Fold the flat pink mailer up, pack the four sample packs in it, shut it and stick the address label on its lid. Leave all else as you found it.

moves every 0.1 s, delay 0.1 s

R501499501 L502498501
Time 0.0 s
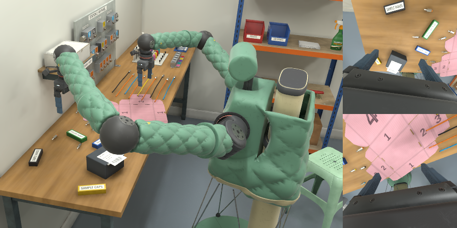C527 R479696717500600500536500593110e564660808 L408678598500600500536500593110e475644492

B498497502
L501498500 B493491505
B486482511
B480472516
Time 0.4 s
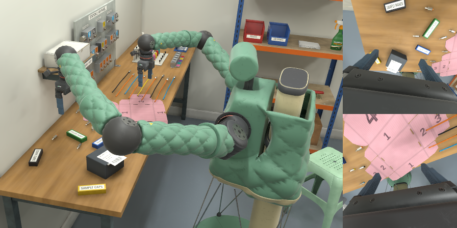C527 R480697717501600500535500594110e565661809 L411679597501600500535500594110e478644493

B474464520
B469458524
R501499500 B466453527
B464449529
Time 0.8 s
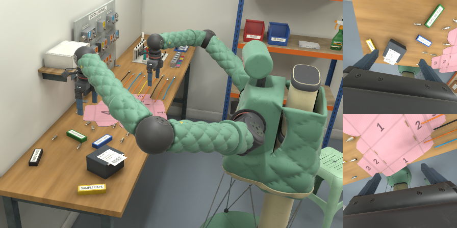C527 R493696720500600500529500596110e570661817 L431677596500600500529500596110e502643495

B462446531
B462447531
B464451528
B466454527
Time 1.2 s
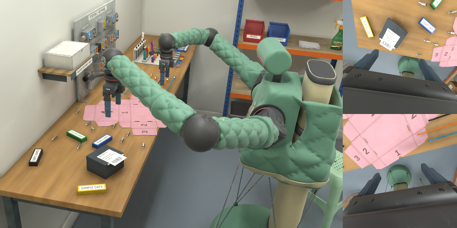C527 R507696725500600500520500598110e575661828 L457678595500600500520500598110e537644501

B471460523
L499501499 B475466520
B481475514
B487483509
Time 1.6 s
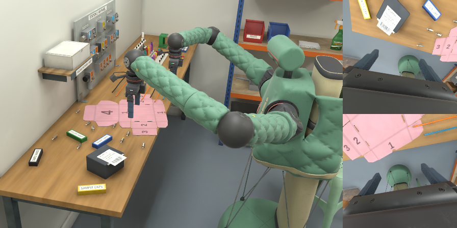C527 R518696729500600500513500599110e578661837 L477678597500600500513500599110e564644509

B495493504
hold
hold
hold
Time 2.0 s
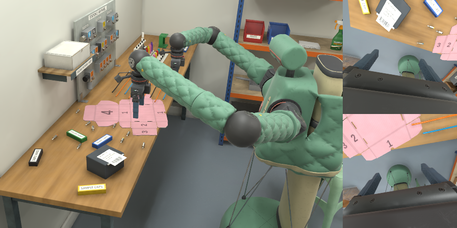C527 R519697730500600500512500599110e579661839 L480678597500600500512500599110e571644511

hold
hold
hold
hold
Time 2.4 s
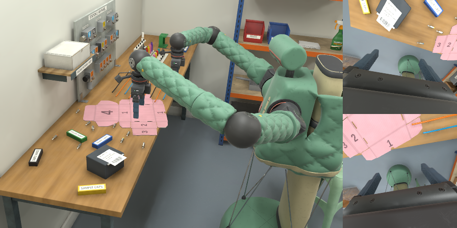C527 R520696730500600500512500599110e580660839 L480678597500600500512500599110e571644511

hold
hold
R501503499500505500493 L501502513500499500500
R501507498500510500481 L500507527500498499500
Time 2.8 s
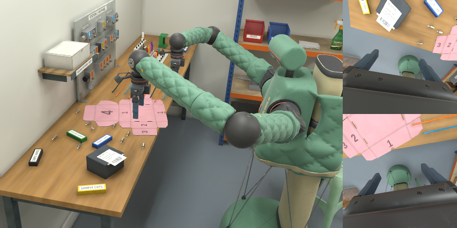C527 R520696730500600500513500599110e579660839 L480678597500600500512500599110e571644511

R500512497500514500500 L498512540500498499500e475492523
R500514496500517500485 L498515547500498499500e472490527
R501515495500519500500 L499517550500497498500e469492530
R501515494500519501488 L498516549500497498497e469493532
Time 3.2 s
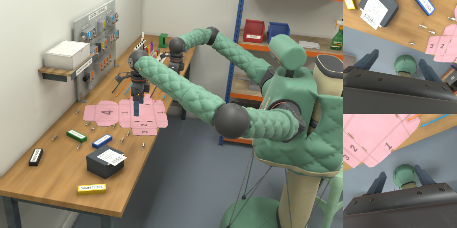C527 R519702728501600501535499594078e578661838 L479685615502600500508500600110e563640519

R500515494500519501500 L498516550500497499500e468495534
R500514495500519500488 L499516549500497499496e469496535
R501514494499519500500 L499516549501497499500e470497536
R501515494499519500488 L498516549501497498500e469499538
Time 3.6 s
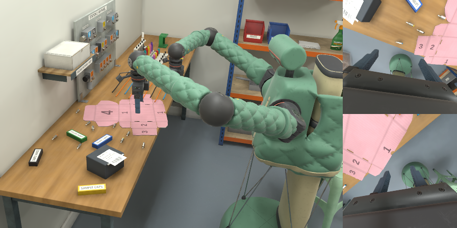C527 R519709725500600500561499579054e576662837 L478692636505600500503500600110e552637532

R500515494500519500500 L497515549500497498500e469500540
R499514494500519501488 L498516549500497499500e470502541
R500514494500518501500 L498516549501497499500e472503541
R501514494500518500488 L498516548501497499497e473505541
